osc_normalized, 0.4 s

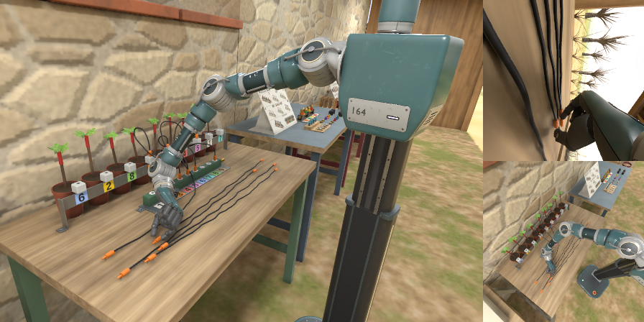R 418 -416 21, 76 26 -60, -31 95 3, 11, tips 15 28 124, 15 65 125, 6 44 74, -10 40 66, -21 39 59. Base. Camera 790 247 558, -68 -63 -37, -70 71 6

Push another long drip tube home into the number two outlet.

[-0.006, 0.002, -0.061, 0.004, 0.000, 0.003, 0.78, 0.000, 0.000, 0.000, 0.000, 0.000, 0.000, 0.000, 0.000, 0.000, 0.000, 0.000, 0.000, 0.000, 0.000, 0.000, 0.000, 0.000, 0.000]
